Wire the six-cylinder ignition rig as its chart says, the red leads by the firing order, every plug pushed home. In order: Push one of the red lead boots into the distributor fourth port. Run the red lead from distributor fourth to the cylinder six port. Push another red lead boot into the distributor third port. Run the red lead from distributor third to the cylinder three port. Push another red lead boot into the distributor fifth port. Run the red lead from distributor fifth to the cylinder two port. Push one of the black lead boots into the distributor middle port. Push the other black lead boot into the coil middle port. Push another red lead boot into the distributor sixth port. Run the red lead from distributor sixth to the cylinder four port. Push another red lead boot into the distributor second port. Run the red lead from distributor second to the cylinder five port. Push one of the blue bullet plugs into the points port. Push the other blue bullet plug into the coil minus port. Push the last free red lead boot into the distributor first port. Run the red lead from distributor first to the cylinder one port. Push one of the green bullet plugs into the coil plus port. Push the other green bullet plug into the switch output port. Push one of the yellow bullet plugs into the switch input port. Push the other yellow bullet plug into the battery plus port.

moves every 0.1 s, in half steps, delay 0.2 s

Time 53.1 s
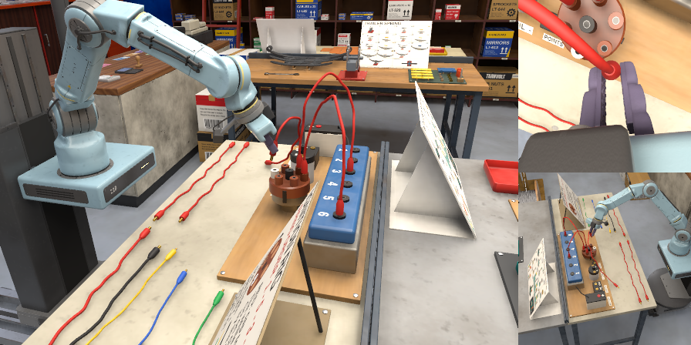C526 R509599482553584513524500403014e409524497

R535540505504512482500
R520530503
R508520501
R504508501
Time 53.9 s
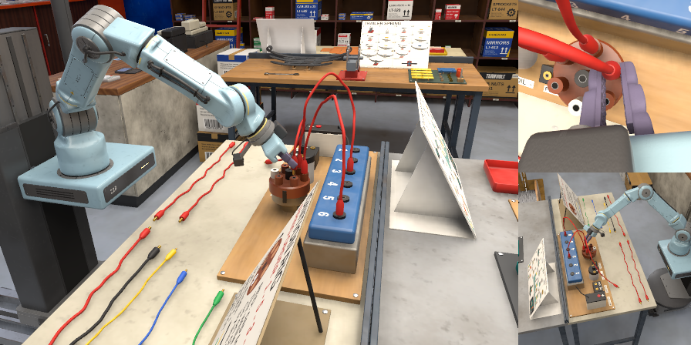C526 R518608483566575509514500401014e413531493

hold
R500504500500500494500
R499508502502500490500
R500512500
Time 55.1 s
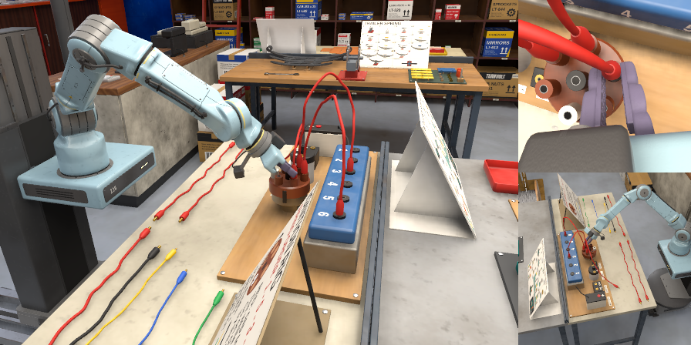C526 R518614483571570509514499401014e412535488

R500496500
R500494500
hold
hold
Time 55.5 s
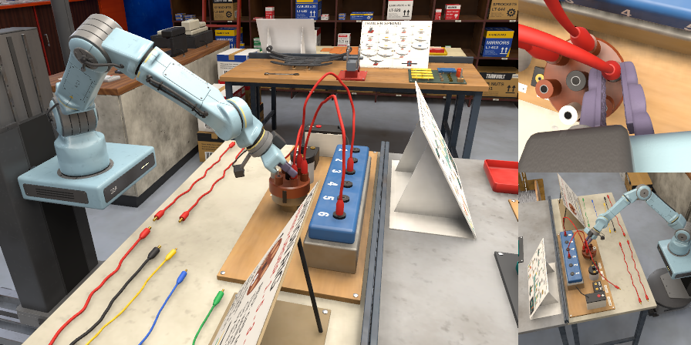C526 R518614483569572510514500401014e413535489

R497492501498500499510
R497492501498500499508
R498496499
hold
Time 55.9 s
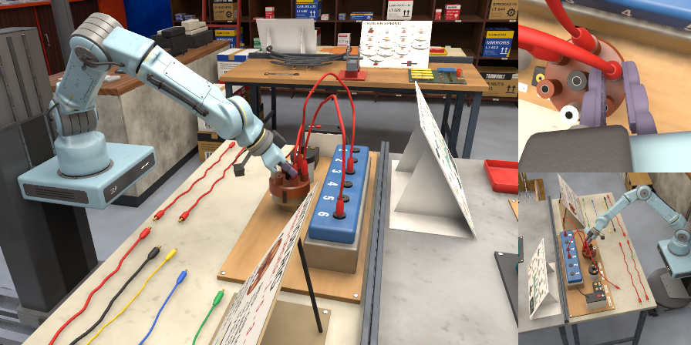C526 R517612483569572509514499401022e413534490

hold
R500500500
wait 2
R497498501
R493494502
R480482501
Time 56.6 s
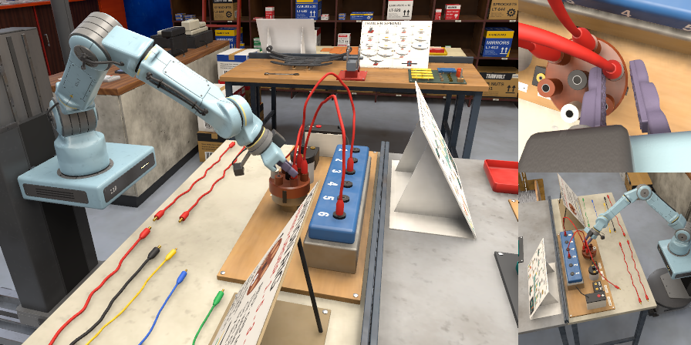C526 R517613483569572509514500401022e412534489

R466470500502502501500
R449454500500506506500
R438446505499512515500
R436454527500522523500
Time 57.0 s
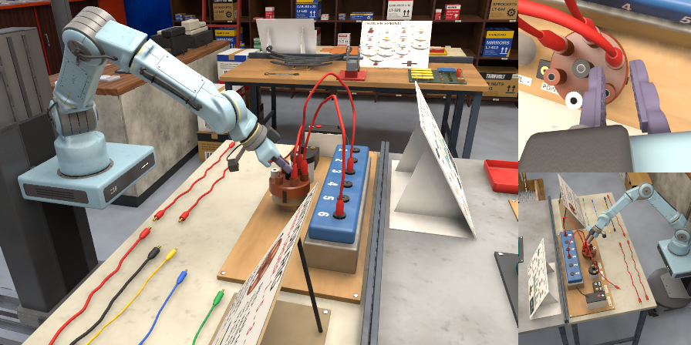C526 R512608483568572509512500401022e406527492

R443472555501528530500
R456492584502530535500e520442623
R465508598503530533500e523464605
R472518607504532534500e527480587
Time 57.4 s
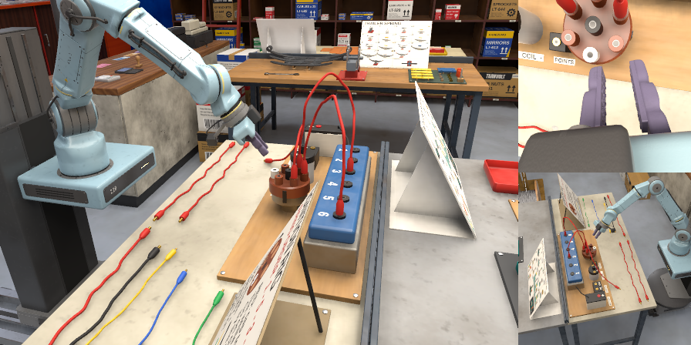C526 R499599492554584498496501400022e406511515

R478520614506532534500e534492581
R493526615508532535500e547506573
R509532617512532537500
R521538619514534535500
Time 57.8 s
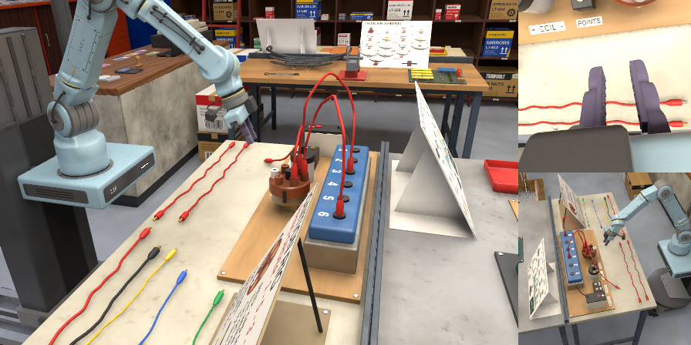C526 R493603515531595492472501404022e412508532

R528538618515532534503
R532540619518532532500
R533542617520532531506
R532548615523532530500
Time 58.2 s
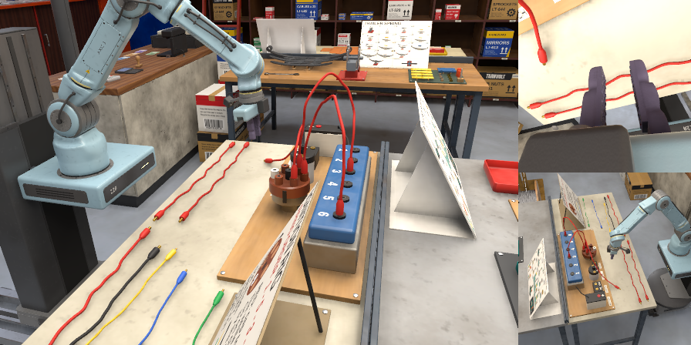C526 R498611541504600498449500414025e428518543

R530554608524532528500
R525564593527532525500
R517570568528530523500
R510568540523526517500
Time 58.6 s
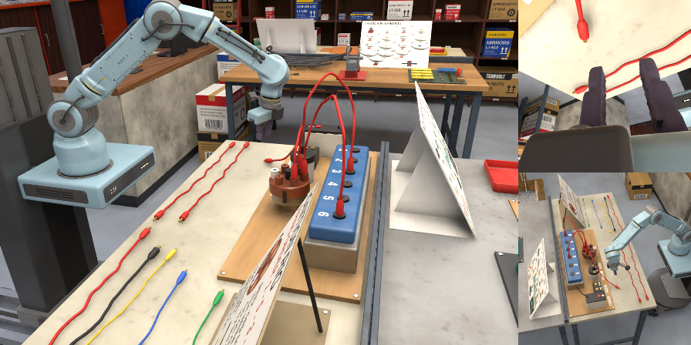C526 R505622565483597517429499430030e444534549

R505564521517520511500
R500548504511512506500
R501530498
R500514500
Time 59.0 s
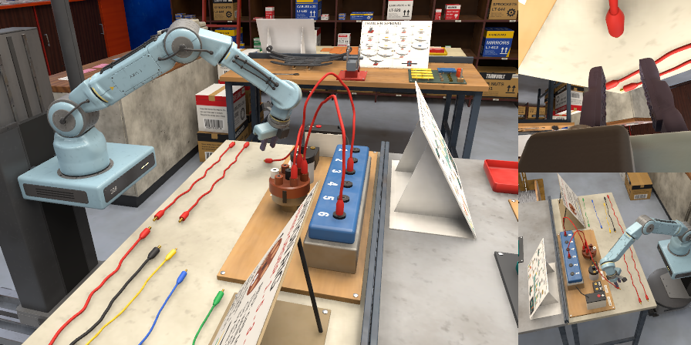C526 R506636573476591535418500443030e451546546

hold
hold
R498508493502500501493
R497518486504502501500
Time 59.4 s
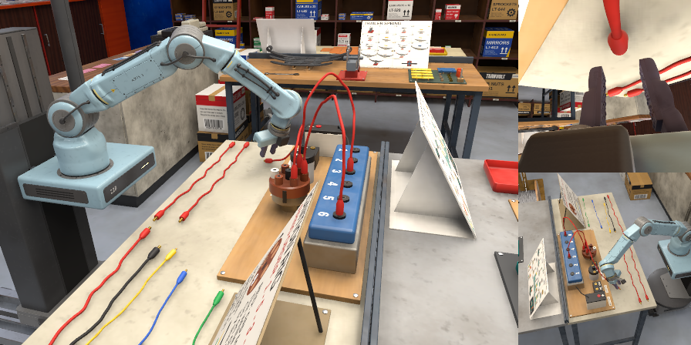C526 R506639573476590536417500444030e451547546

R499524485
R500522489
R500516494
R501508496
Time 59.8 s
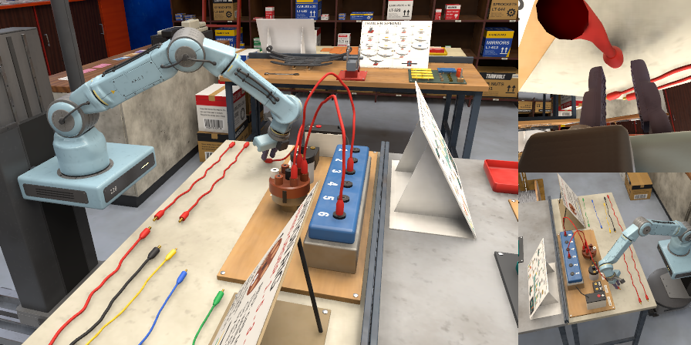C526 R506643571475589537417500445023e452550543

hold
R500502500
R500502500500500500477
hold
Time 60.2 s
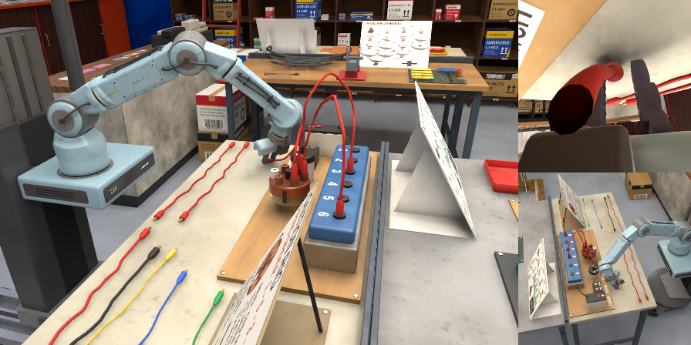C526 R506644570475589537417500445023e453551543

hold
hold
hold
hold
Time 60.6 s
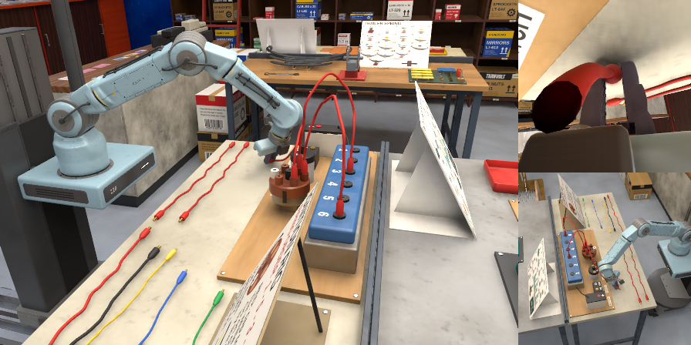C526 R506645570475589537417500445014e453551543

R500488500
R501474498496500499500
R505448491491498495500
R515426484485498490500
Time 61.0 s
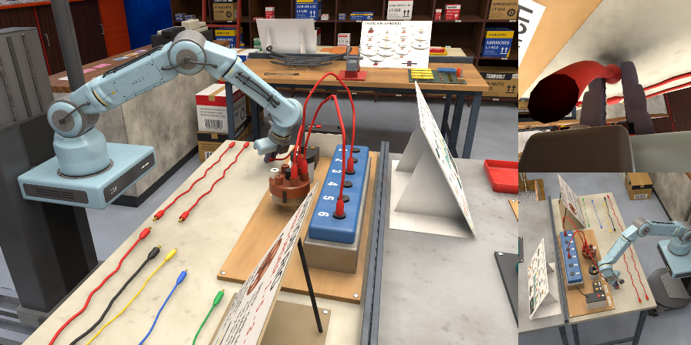C526 R506642570476590536417500445014e452549544

R527408468478498485500
R538402457474498484500
R548400446473496481500
R552400443471496481500
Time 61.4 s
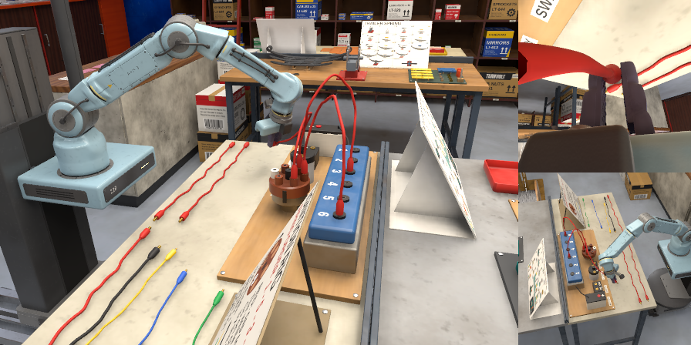C526 R512623564485596522418500443014e446538548

R552400441471498481500
R553400439474498479500
R552408441474496479500
R556412438472496479500
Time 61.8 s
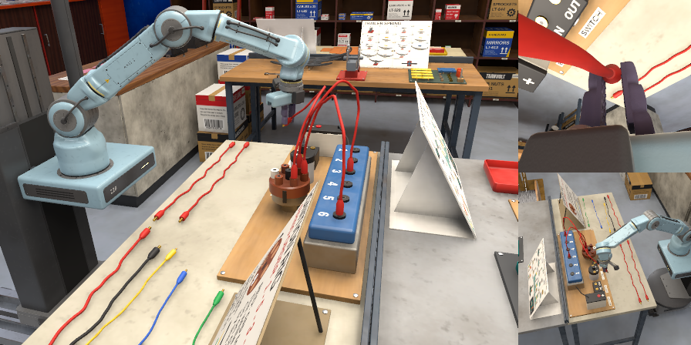C526 R523601551499600501419500441014e443534551

R560430431474498479500
R566454422474498479500
R562486421474496479500
R558508426472496479500
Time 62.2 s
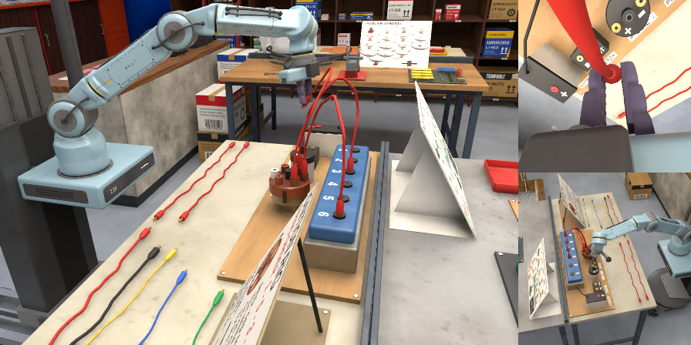C526 R536586535515597481421500439014e447540550

R556532436472496479500
R554548448474496479500
R550554453474496477500
R547556454474498477500
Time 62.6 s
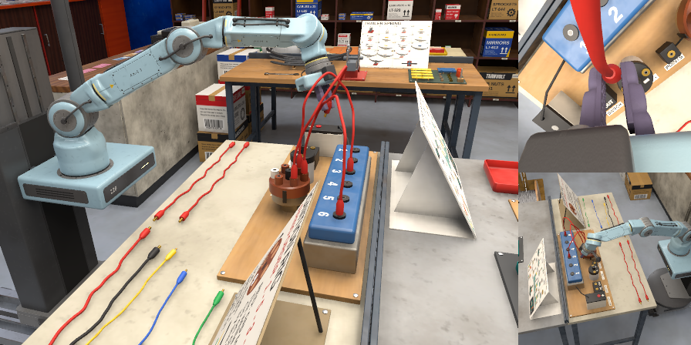C526 R549591521530588463423499437014e452548549

R543556459476498478500
R538556463479496481500
R526550471485498488500
R519546479492498493500
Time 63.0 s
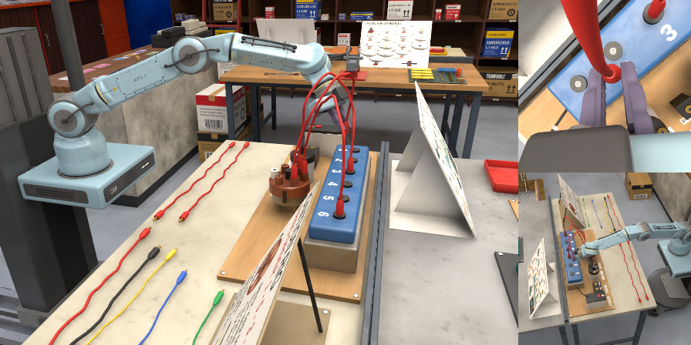C526 R558602512543574449424500435014e455555549

R512532490
R505520493
R501512496
hold
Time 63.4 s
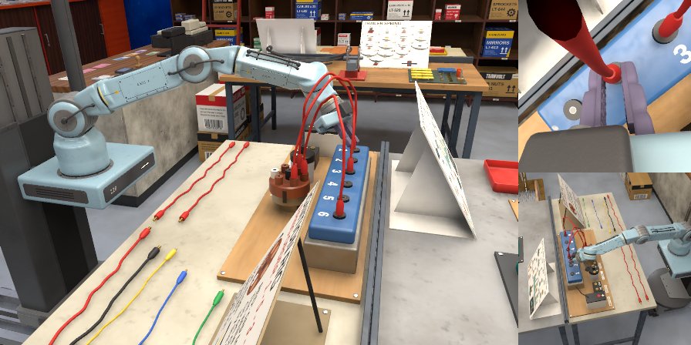C526 R561608509546571447424500434014e457560549

hold
hold
R500506500
R502510501
R502512501
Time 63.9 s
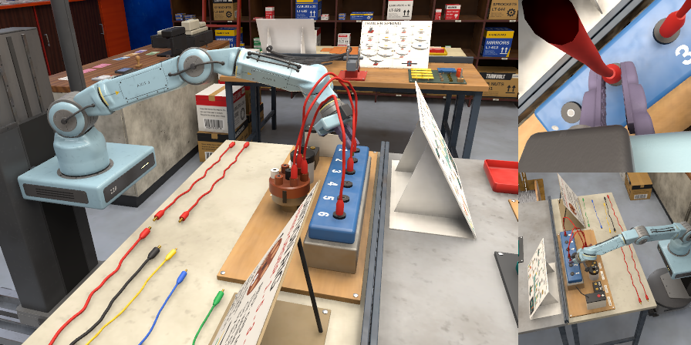C526 R561610508546571447424500435014e457561548

R500510500
R500514500
R500520500
R500526500
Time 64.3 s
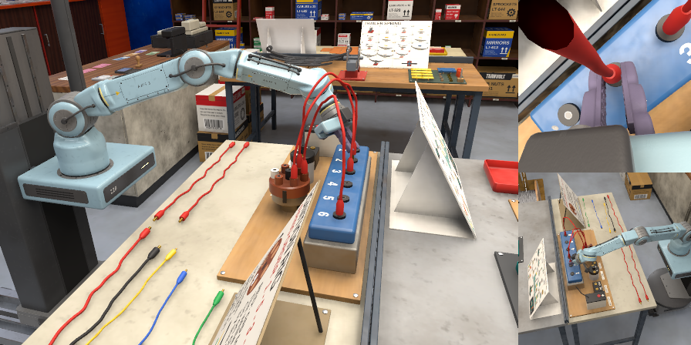C526 R561613508546571447424500435014e458562549

R500530500
R500532500e505512493
R502538501
R500528500
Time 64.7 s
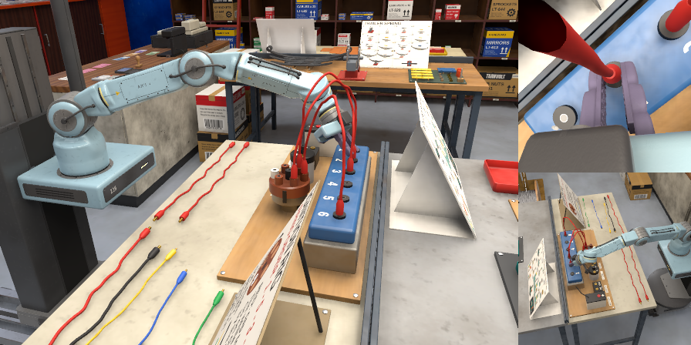C526 R561615508547570446425500434014e458563549

R500520500
R500508500
R500496500
R500494500
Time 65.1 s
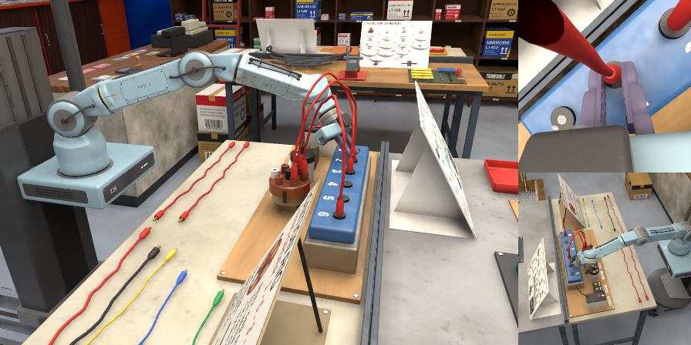C526 R561616508547570446424500434014e458563548

hold
hold
R499494502500500500510
R499494502498500499508
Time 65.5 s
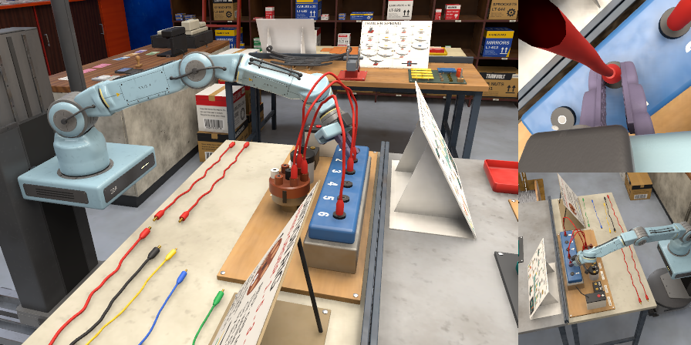C526 R561616508546571447424500435014e458563548

hold
hold
hold
hold
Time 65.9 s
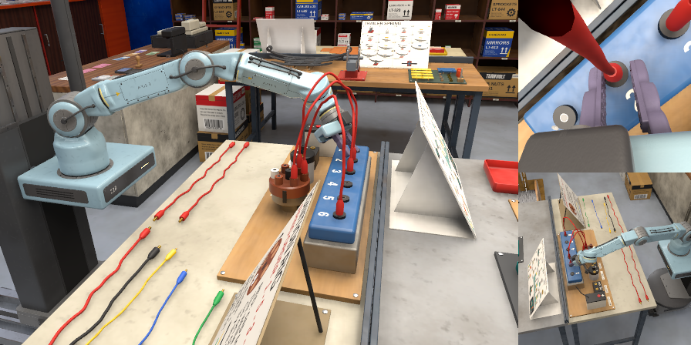C526 R561615508546571446424500435022e458563548

R499498502
R497494507
R489482517
R479468528
R467448543502502501500
R454432553504504501500
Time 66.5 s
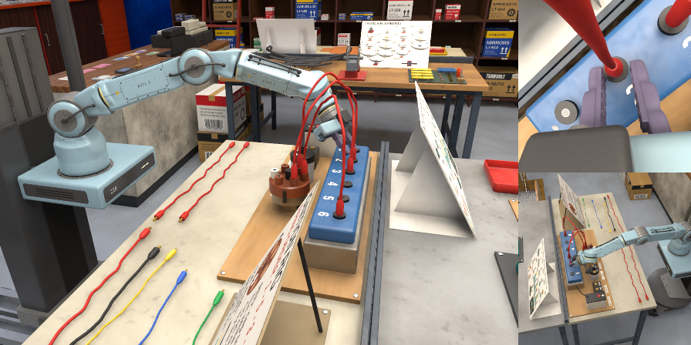C526 R559612511546570446424500435022e456556551

R445420561509506505500
R438420562513512511500
R430430550520518516500
R420450530525520518500
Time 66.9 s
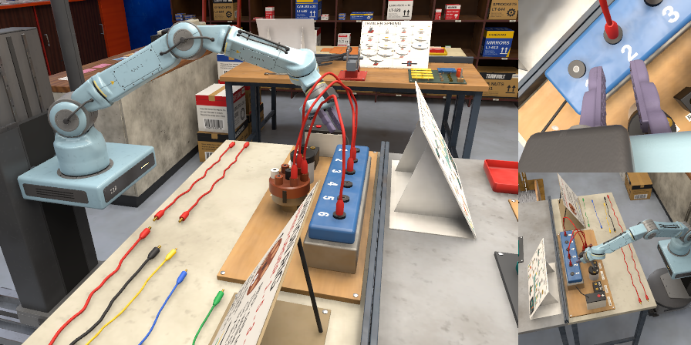C526 R549596523542574448422501438022e446538559

R406474494527522519500
R392494468527522519500
R388508451530522518500
R384514445530522516500
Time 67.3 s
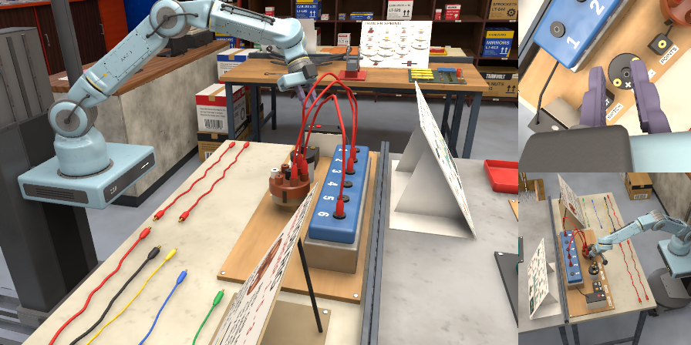C526 R530587526525587457413500450022e436524556

R383516443529522513500
R383514443532522512500
R386516440532522512500
R391520438532522512500
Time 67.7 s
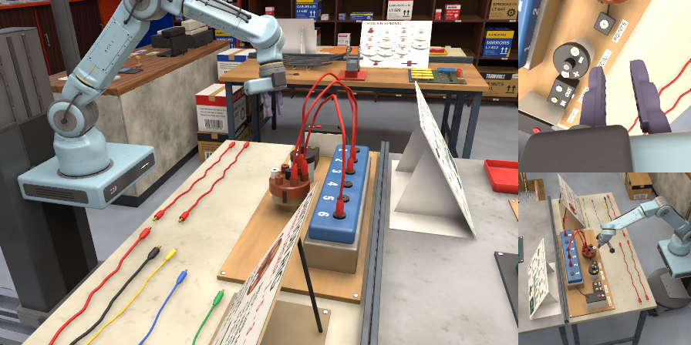C526 R505590515510596474406501465022e422513545

R403526429531522509500e461486434
R413532418531522508500
R422536413532522506500
R426540412533522504500
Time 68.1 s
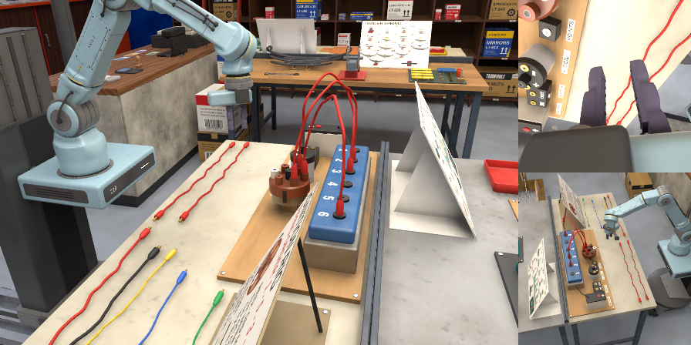C526 R482594500501600496402500481022e413509532

R426540408533522504500
R426540408532522501500
R429538411530522499500
R429538411530522499504
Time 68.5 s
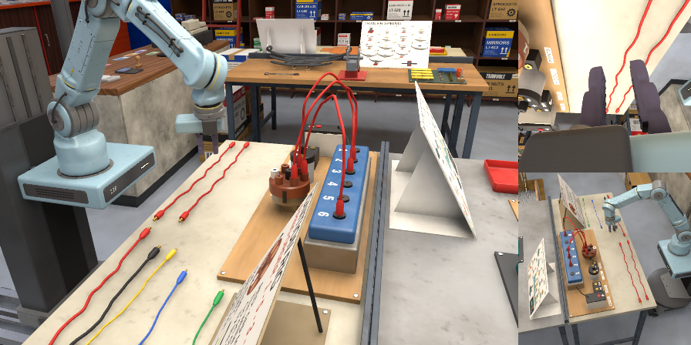C526 R466603481500598521400500498022e410514514

R433544413530520499500
R434552415531520497507
R438562421532522495500
R444570428531522492500
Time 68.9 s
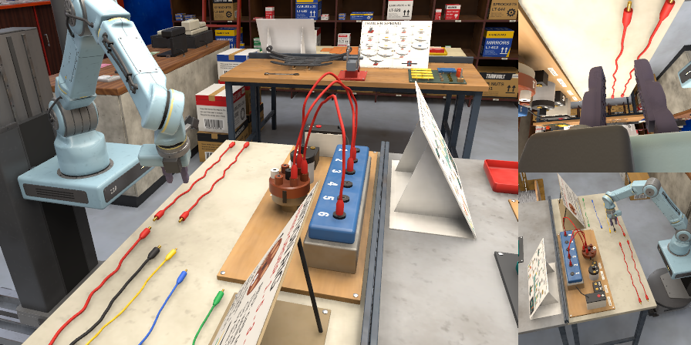C526 R451612461506590543401500515028e406525494

R456574441529522492500
R469574458526520493500
R485568477522516493500
R493562491515512493500
